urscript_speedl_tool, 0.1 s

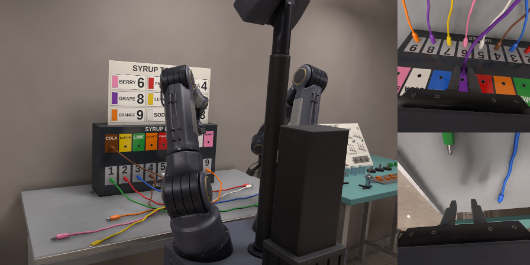R 354 411 1352, 46 85 26, -50 0 87, 29. L -60 258 1425, -26 84 47, -86 2 -51, 14. Base. Camera 475, 1 14 99, 100 -5 0

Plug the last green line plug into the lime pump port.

speedl(in_tool([0.003, -0.005, 0.002, 0.00, 0.00, 0.00]), a=5) # right
rq_move(187) # right
speedl(in_tool([-0.004, -0.001, 0.006, -0.02, -0.02, 0.03]), a=5) # left
rq_move(255) # left
set_base([0.000, 0.000, 0.00])
